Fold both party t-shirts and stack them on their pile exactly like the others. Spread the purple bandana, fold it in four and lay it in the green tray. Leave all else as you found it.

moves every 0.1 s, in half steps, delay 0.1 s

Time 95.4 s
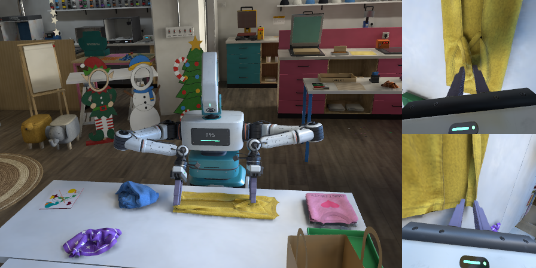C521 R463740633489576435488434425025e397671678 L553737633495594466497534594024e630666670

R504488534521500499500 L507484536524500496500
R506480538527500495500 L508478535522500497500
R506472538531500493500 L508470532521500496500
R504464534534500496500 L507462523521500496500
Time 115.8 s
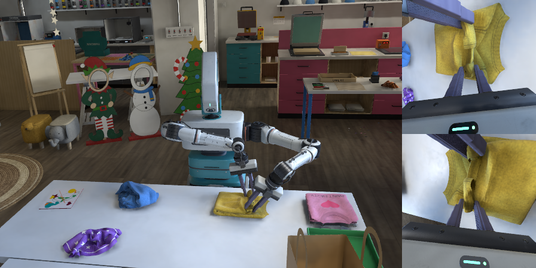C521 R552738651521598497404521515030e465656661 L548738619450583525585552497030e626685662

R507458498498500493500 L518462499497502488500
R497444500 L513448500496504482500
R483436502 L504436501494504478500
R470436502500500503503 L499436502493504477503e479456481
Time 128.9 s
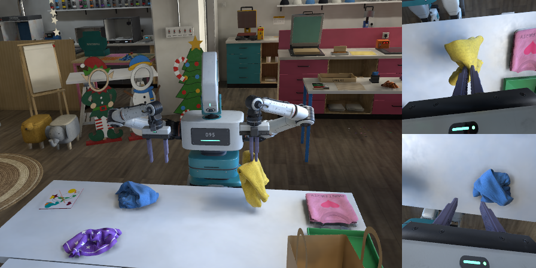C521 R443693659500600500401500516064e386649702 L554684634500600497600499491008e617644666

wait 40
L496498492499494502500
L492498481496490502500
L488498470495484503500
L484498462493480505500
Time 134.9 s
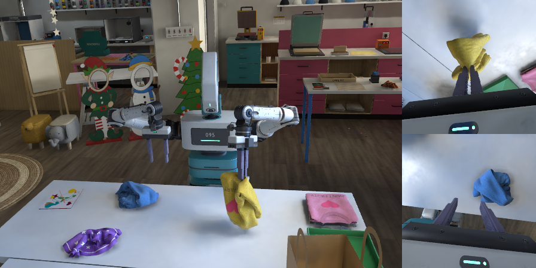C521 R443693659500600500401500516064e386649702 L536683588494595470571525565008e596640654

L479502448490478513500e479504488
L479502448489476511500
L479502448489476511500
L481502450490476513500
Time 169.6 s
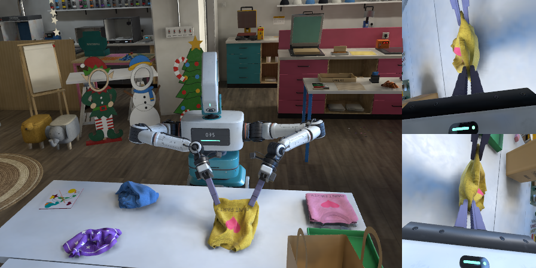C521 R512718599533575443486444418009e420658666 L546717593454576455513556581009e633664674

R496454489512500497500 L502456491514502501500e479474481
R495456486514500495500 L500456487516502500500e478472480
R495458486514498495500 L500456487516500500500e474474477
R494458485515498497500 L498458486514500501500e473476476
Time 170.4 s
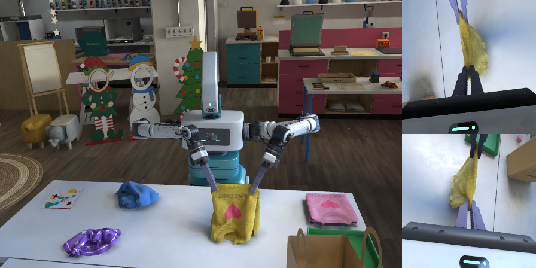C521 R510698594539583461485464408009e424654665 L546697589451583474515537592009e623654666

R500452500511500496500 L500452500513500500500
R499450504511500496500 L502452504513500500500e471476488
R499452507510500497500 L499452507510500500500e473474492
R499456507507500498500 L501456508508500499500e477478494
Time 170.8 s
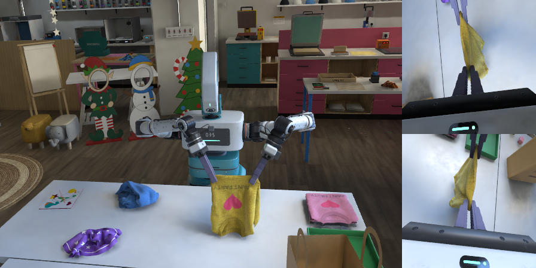C521 R509687594542585469484473405009e429651665 L546687588451586483515527595009e616649662

R501460508507500498500 L502460507507500501500e479482491
R499470507507500498500 L501470506506500499500
R501480506 L501480506503500500500
R500490503 L500490503503500500500
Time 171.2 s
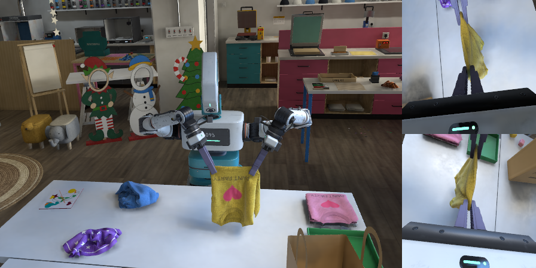C521 R509678596543586474484479404009e433648665 L546678590451587488515522596009e612645661

R500496500 L502496501
hold
hold
hold
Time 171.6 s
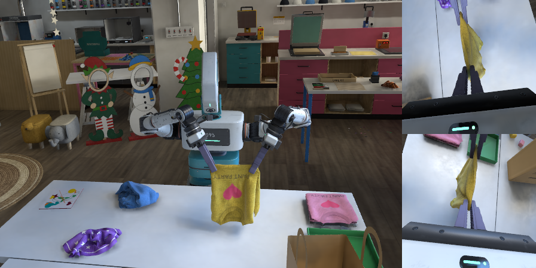C521 R509677596544586474484479404009e433647665 L546677591451587489515521597009e611645660

hold
hold
hold
hold
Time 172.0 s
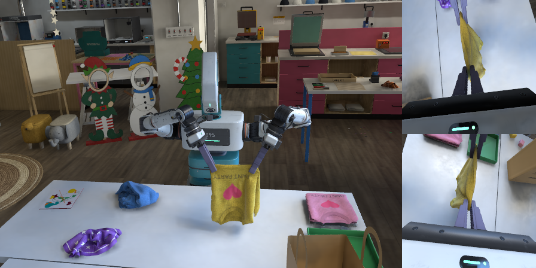C521 R509677596544586474484479404009e433647665 L546677591451587489515521597009e611645660

hold
L500500500
hold
R500498500
R500488500e502484501 L500490500e502490501
R500472500e502468501 L500474500e502472501
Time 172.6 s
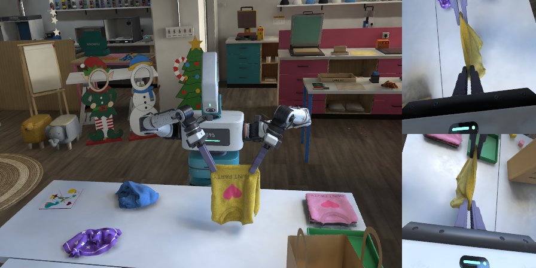C521 R509677596544586474484479404009e433647665 L546677591451587489515521597009e611645660

R499458502e502458501 L500458500e500460500
R499452502e504456501 L500450500e497456500
R500452500e506458499 L500450500e497456500
R500458500e503460500 L500458500e500458500
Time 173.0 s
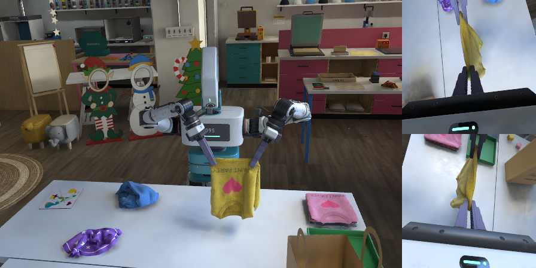C521 R509669596543586474484479404009e434639666 L546668590451587489515521597009e611637660

R500472500e496464499 L500470500e506464502
R500488500e496480499 Le506480502
R500498500501500498500e498494499
hold
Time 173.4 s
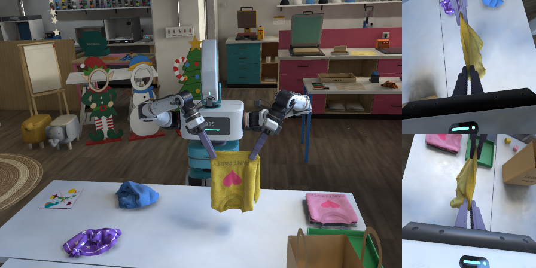C521 R509662596543586474484479404009e433632666 L546662591451587489515521597009e611629661

hold
hold
hold
hold
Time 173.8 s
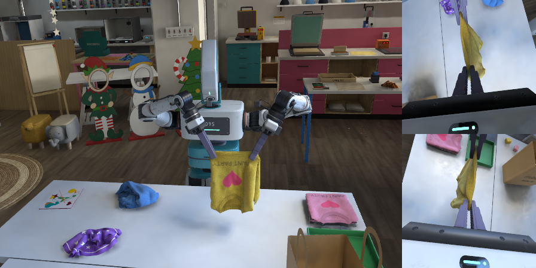C521 R509662596544586474484479403009e433632666 L546662590451587489515521597009e611630661

B497500500
B488500500
B476500500
B464500499
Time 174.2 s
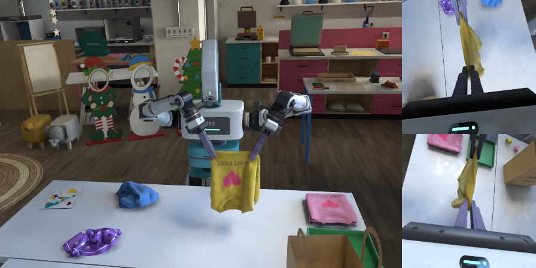C521 R510663599544586475484480403009e434632668 L546662593452587489515520597009e611629663

B454500499
B446500499
B441500499
B438500499
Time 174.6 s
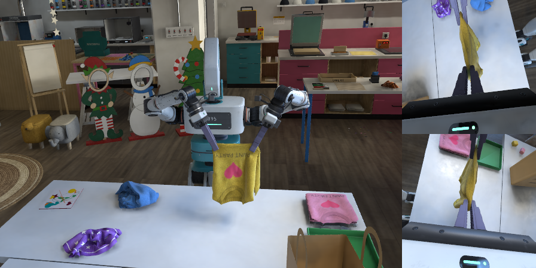C521 R513662620544586474484480403009e436632687 L549662615451587489516521597009e614629681

B437500499
B440500499
B445500499
B452500499
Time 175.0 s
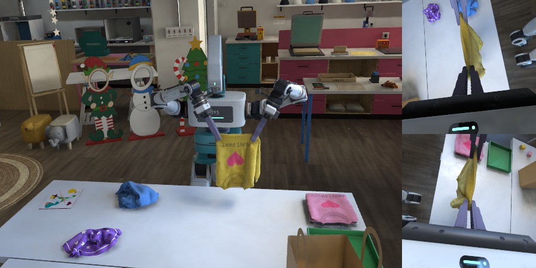C521 R517662648544586474483479404009e441632714 L553662642451587489516521596009e618629708

B461500499
B472500499
B484500500
B496500502
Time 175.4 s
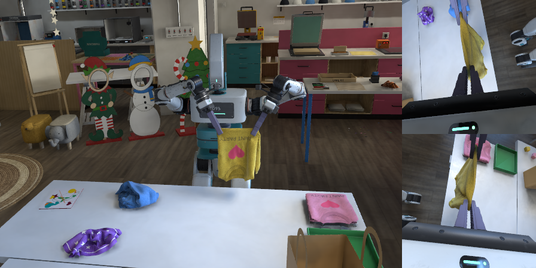C521 R519662664544586474483479404009e443632733 L555662658451587489516521596009e621629726

B502500507
B504500516
B505500526
L503498502 B507501535
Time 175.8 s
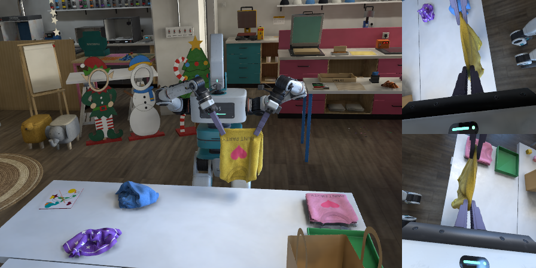C521 R523662662545586476486479403009e445632731 L560662658452587488513521597009e623629729

R503500500 B508501543
L503500500 B509500551
B510500558
R500500500500498500500 L502498501 B512501564
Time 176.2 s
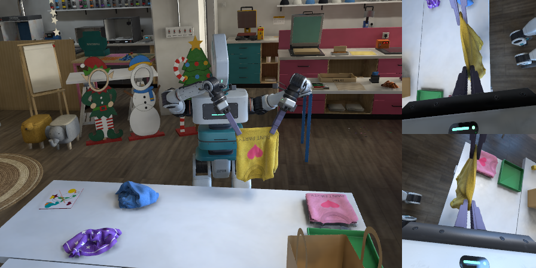C521 R543662660548586482500480402009e455632718 L581662661454587481499521598009e631630739

B513501570
R502500501 B514501574
R500498503 L502500501 B515501576
B515501578
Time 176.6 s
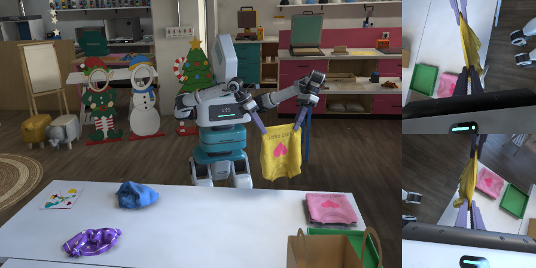C521 R574662663550586494523480405009e475632700 L610662671459587472478521595008e642630758

B515501579
B515501579
B514501577
B514501574
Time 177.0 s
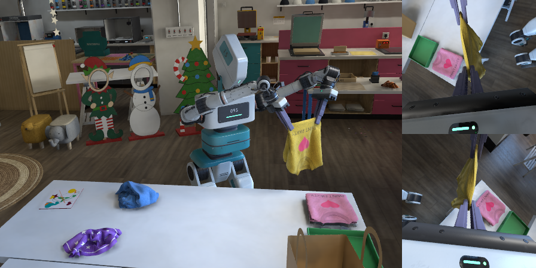C521 R607662673550586506545480413009e501632685 L640662690467587462455521587008e650630782

B513501570
B512501565
B511501558
B510500552
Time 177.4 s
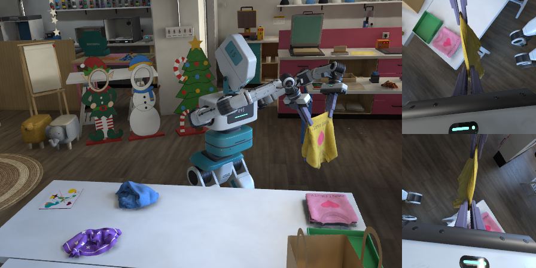C521 R632662688548586516562480425009e527632678 L661662712476587456438521576008e651630804

L498500499 B509500544
B507500536
R500500497 L498500499 B505500527
B503500518
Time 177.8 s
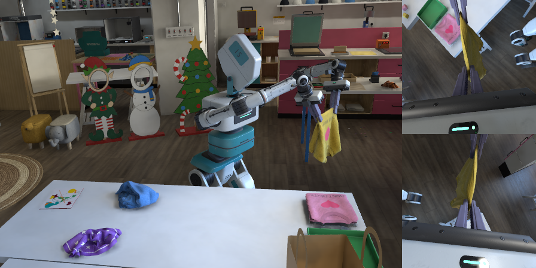C521 R646662699545586522572480433009e544632676 L671662727482587454429521567008e650630819

R497498498 B502500508
R497498498500502500500 L500500497 B504500495
B511500477
L499500494 B520500460
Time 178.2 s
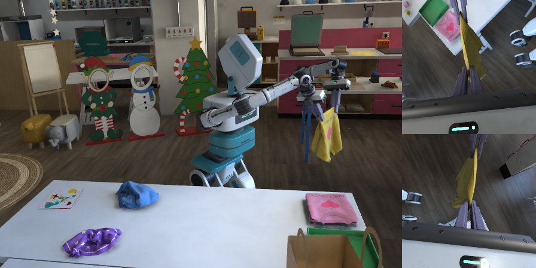C521 R647662699546586522571479433009e548632675 L672662727482587453428521566008e650630821

R501504493 B526499450
B527499449
B522499457
B514499473
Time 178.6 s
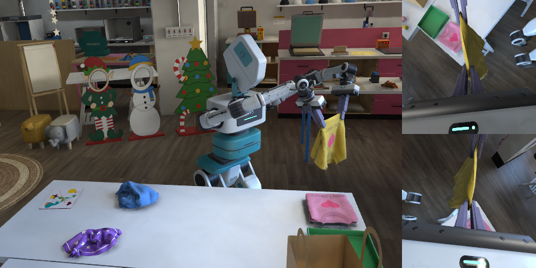C521 R642662674548586515561480423009e540632666 L671662698475587457439520576008e661629796

hold
R501498506 L501498506 B500500499
B500500499
B501500496
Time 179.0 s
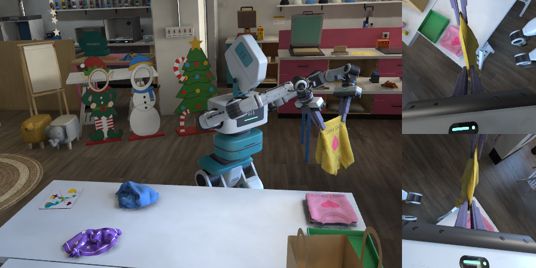C521 R640662670549586514558480421009e537632663 L670662692474587458441521578008e664629787

R500500497 B503500494
B504500493
B505500492
B505500490
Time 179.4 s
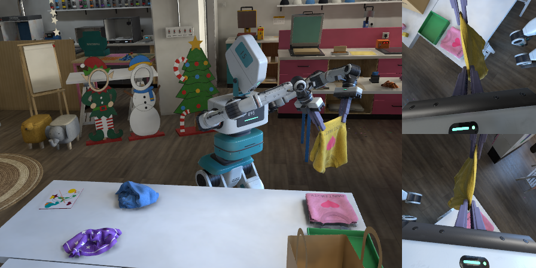C521 R639662667549586513557480420009e536632662 L669662688473587458443521579008e665630784

B505500489
B506500488
B507500487
B507500486
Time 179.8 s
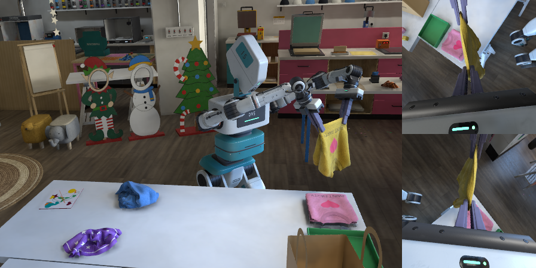C521 R637662661549586511554479418009e534632661 L668662682472587459446521581008e667630778

B508500485
B508500484
B508500484
B508500484
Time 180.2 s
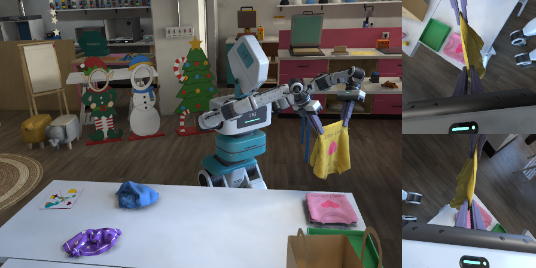C521 R634662654550586509550480416009e531632658 L665662673470587461449521584008e670630770

B509500483
B509500483
B509500483
B509500483
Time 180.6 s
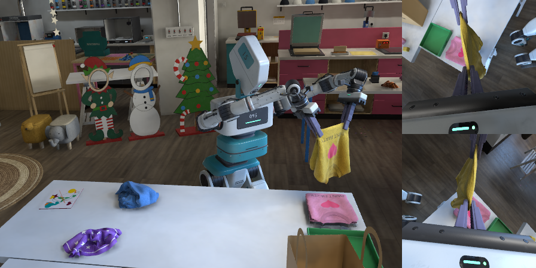C521 R630662646550586506546480413009e528632656 L663662664468587462454521586008e672630760

B509500483
B508500483
B508499483
B508499484
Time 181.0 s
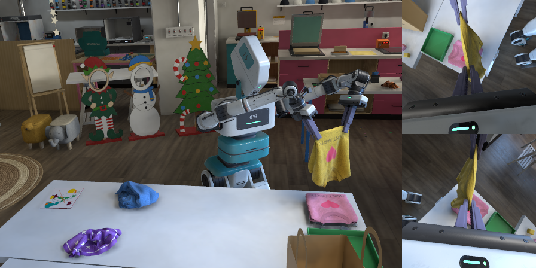C521 R625662638551586504541480411009e524632654 L659662654466587464459521589008e673630750

B508500485
B507500486
B506500487
B506500488
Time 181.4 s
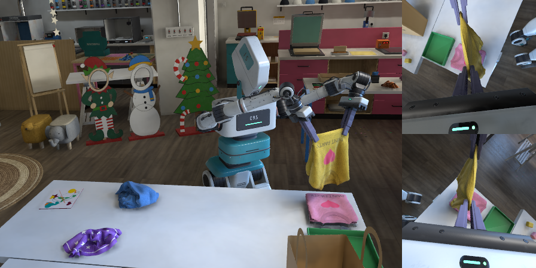C521 R621662632551586501537480409009e521632652 L656662646464587466463521590008e674630741

B506500489
B505500490
B504500492
B504500493
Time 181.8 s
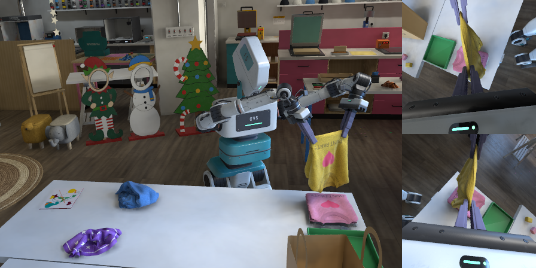C521 R618662627551586500534480408009e518632650 L653662640463587467466521592008e675630734

B503500494
B502500495
hold
hold
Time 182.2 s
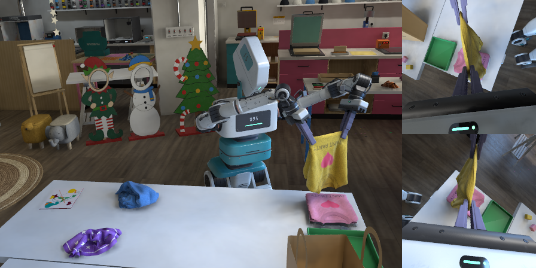C521 R616662625551586499532480408009e517632650 L651662638463587467467521592008e675630730

hold
hold
hold
hold
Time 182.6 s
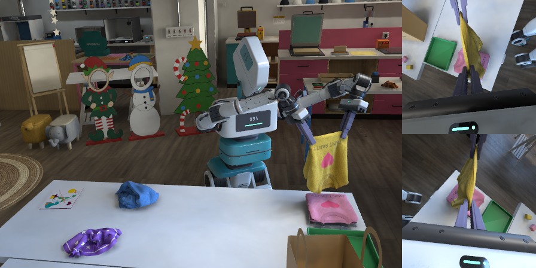C521 R616662625551586499532480408009e517632650 L651662638463587467467521592008e675630730

hold
hold
hold
hold
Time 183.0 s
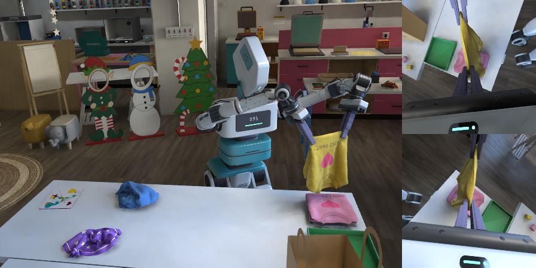C521 R616662625551586499532480408009e517632650 L651662638463587467467521592008e675630730

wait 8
R501502496497502500500 L501502493498502499500
R501502493494506501500 L501502486497504498500
R501504488494508501500 L503504480494506498500
R502504484492510501500 L504506475491508495500
R502506481489512501500 L505506468489508494500
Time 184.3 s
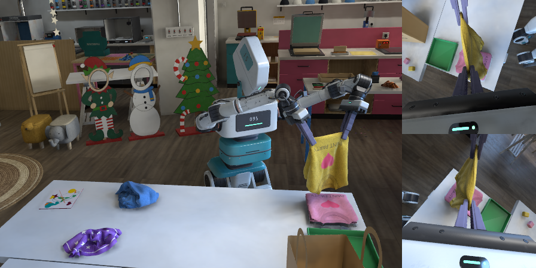C521 R617663624550586494529477407009e516631650 L652662635463586466470523593008e674630728

R502506481489512501500 L504506462489510494500
R500506477489514501500 L504506462488510496500
R502508478489514501500 L506506464488510496500
R502506481489512501500 L506506464489510494500
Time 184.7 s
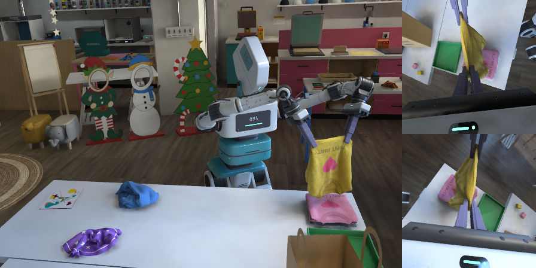C521 R617664619548586482521469407008e516630651 L652664627463585462478532592008e673632724

R503506480489512501500 L504506462489510494500
R502506478489514501500 L504508462489510494500e488504480
R502508478488514503500 L506508464487510495500e491502483
R502506481488514503500 L503506464487510495500
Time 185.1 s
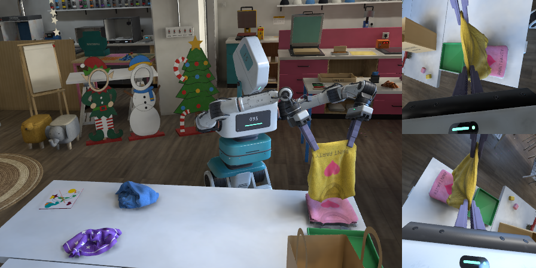C521 R617666614544585470512462408008e517628652 L654666619464583458487540591008e670633718

R502506481489514501500 L504506465489510494500
R500506480487514500500 L506506464489510494500
R499506479486514502500 L504506462489508494500
R502504481488512503500e513488513 L503506464489508494500
